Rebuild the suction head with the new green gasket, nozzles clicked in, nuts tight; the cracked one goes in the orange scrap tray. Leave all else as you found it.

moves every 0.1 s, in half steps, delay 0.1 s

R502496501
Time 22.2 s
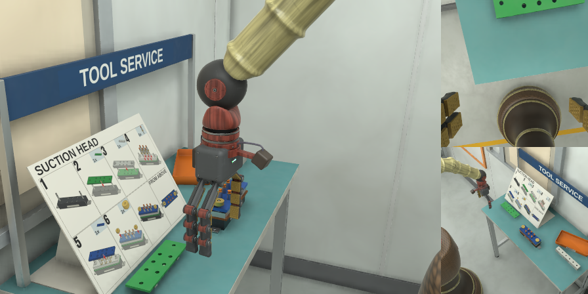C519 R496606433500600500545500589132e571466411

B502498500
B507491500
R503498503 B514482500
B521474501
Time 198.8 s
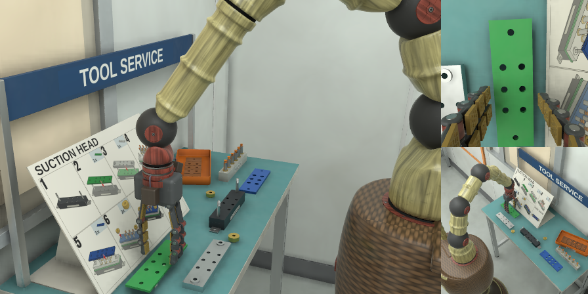C519 R465637468500600500406500534065e533488466

R504512501
R504508501
hold
hold
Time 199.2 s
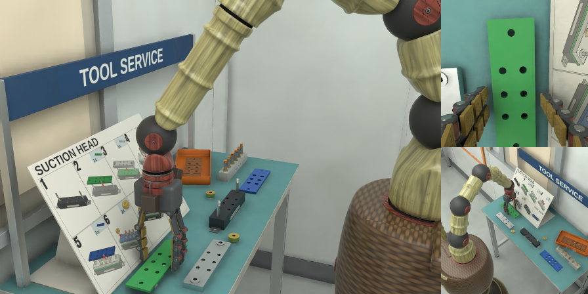C519 R465640467500600500406500534070e531490466

hold
hold
R504496501
hold
R504496501
R504496501
hold
hold
R502496501500500500476
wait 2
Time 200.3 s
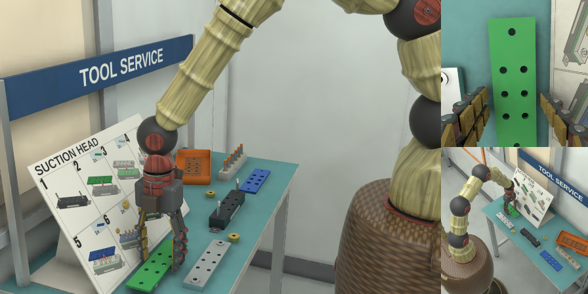C519 R465640467500600500406500534070e531490466

hold
hold
hold
hold
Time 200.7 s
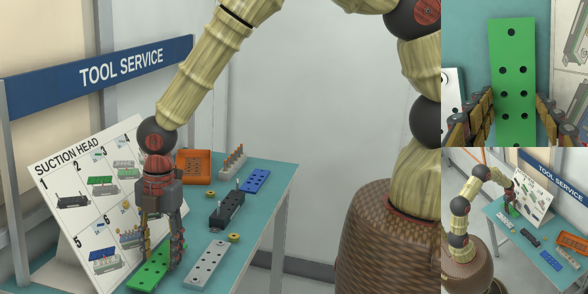C519 R465640467500600500406500534055e531490466

hold
hold
hold
R504494501
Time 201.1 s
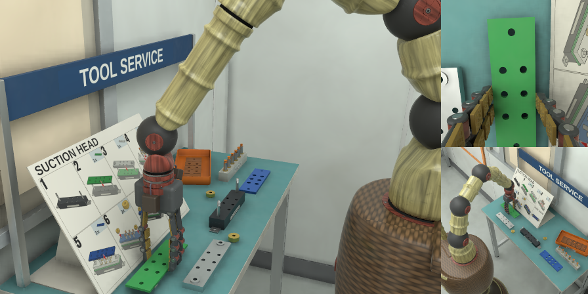C519 R465640467500600500406500534055e531490466

R505478504
R509462511
R523446537
R541444565
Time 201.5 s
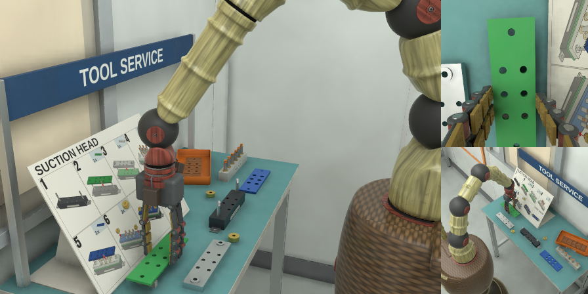C519 R466636469500600500406500534055e534487467

R555444588
R561450601
R565456607
R567464609
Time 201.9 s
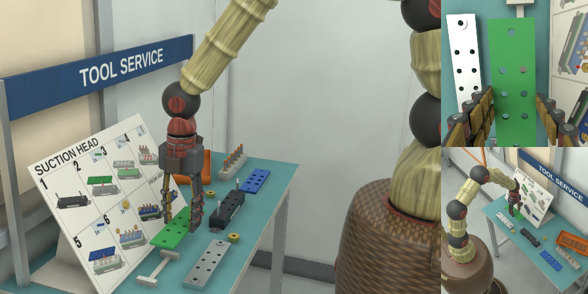C519 R477625487500600499406500534055e544478475

R566474611
R567484613
R569492614
R570496612
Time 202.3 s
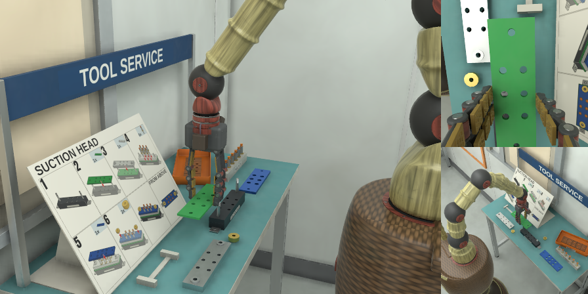C519 R490621510500600499406500534055e554473484

R567500607
R560504596
R545510572
R528514548
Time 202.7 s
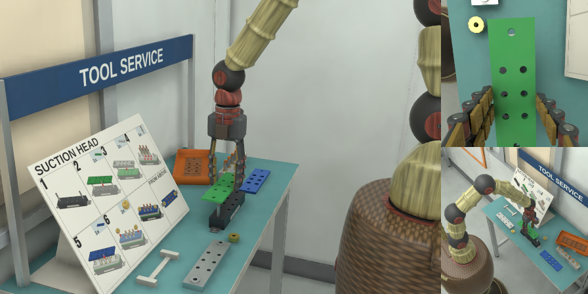C519 R503622532500600499406500534055e560473494

R514512522
R504504506
hold
hold
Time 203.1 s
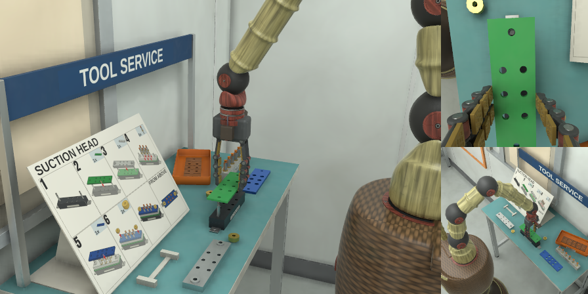C519 R505624536501600500406500534055e560474498

hold
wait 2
R502500501
R503502499
R503504499
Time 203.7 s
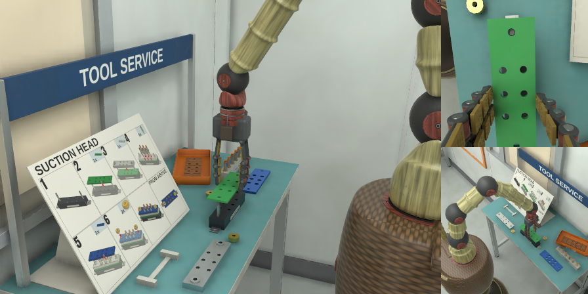C519 R505624536501600500406500534055e560474498

R503506499
R502506501499500502500
R502506501
R502506501
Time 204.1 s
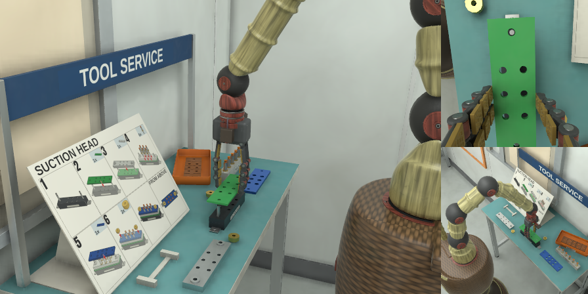C519 R505626536500600500406500534055e559475498

R503506499
R503506499
R503504499
R502502501
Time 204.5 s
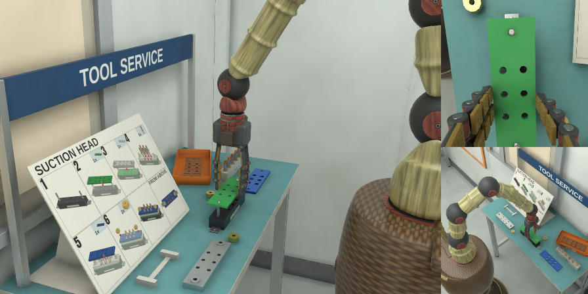C519 R505628536500600500406500534055e558476499

R502500501
R502502501
hold
R503500499
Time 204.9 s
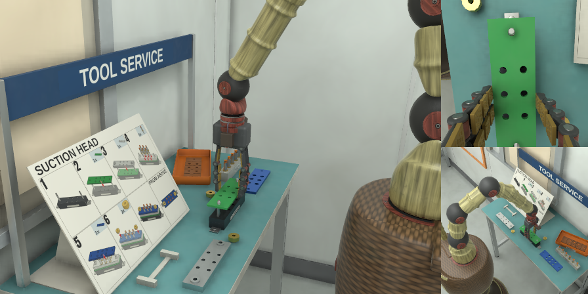C519 R505629536500600500406500534055e558477499

R503502499
R503506499
R502508501
R502508501
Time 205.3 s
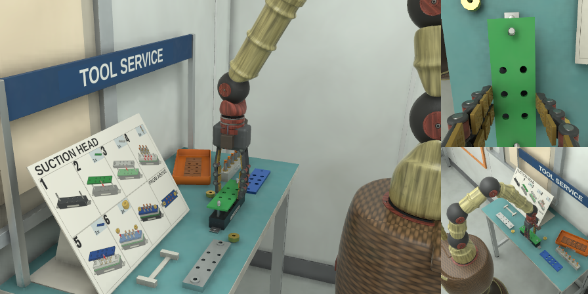C519 R505630536500600500406500534055e557477500

R502508501
R503506499
R503506499
R503506499
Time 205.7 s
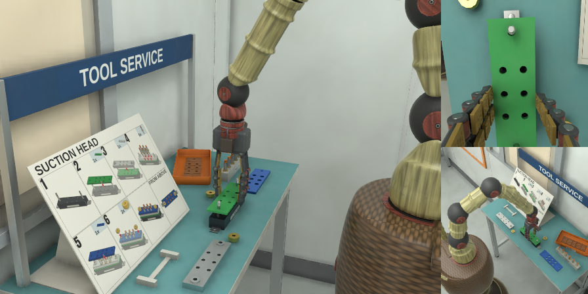C519 R505633536500600500406500534055e556479501

R503508499
R502508501
R502508501
R502508501
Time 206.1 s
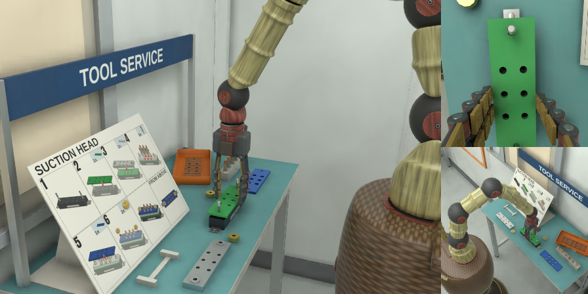C519 R505635536500600500406500534055e555480501

R503506499
R503502499
hold
hold
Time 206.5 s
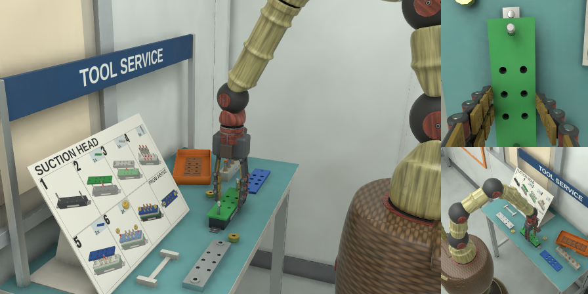C519 R505636536500600500406500534055e554481502

hold
R503498499500500500511
hold
hold
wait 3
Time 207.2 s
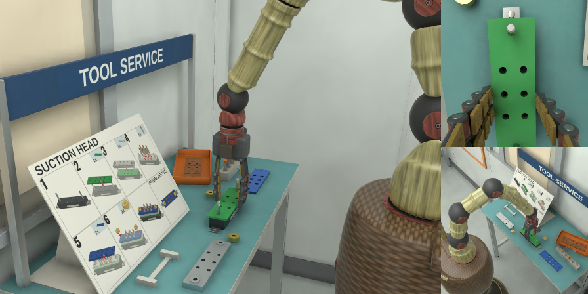C519 R505637536500600500406500534056e554481502

hold
hold
R502494501
R502484501
R501474496
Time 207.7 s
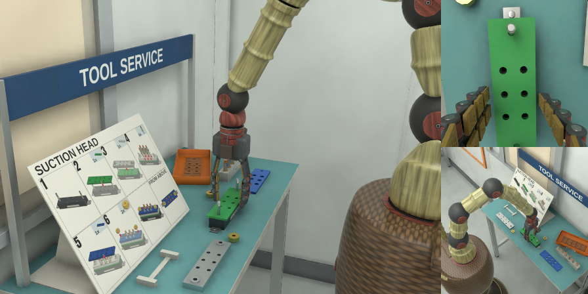C519 R505636536500600500406500534066e554481502

R498466476
R491466451
R483478414
R479494387
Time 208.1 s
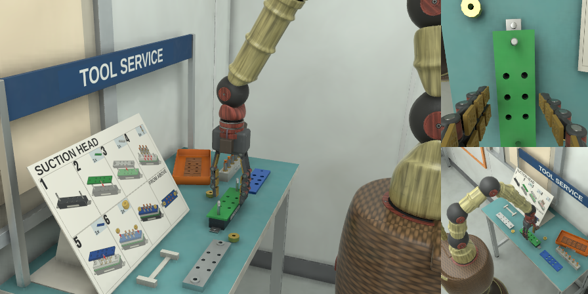C519 R504631531500600500406500534066e556477497

R476504372
R475508369
R477512368
R478516370
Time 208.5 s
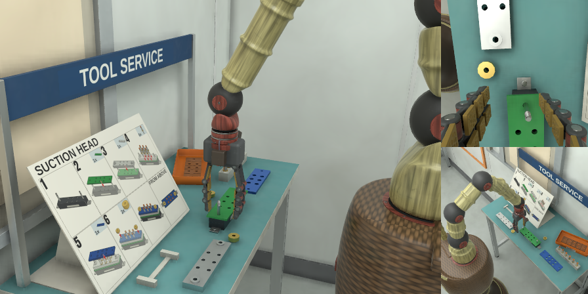C519 R499631506500600501406500534066e554475485

R478516377
R480514385
R483510412
R490506442
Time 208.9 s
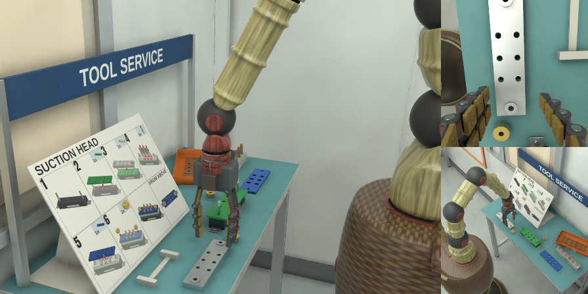C519 R494635480500600501406500534066e549477472

R497502472
hold
R502498501
hold
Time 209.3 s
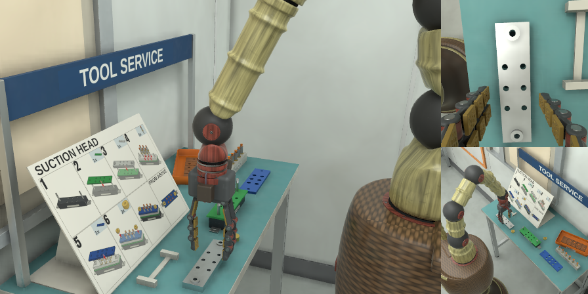C519 R493636472500600501406500534066e548478468

hold
hold
R502504501500502500494
R502512501
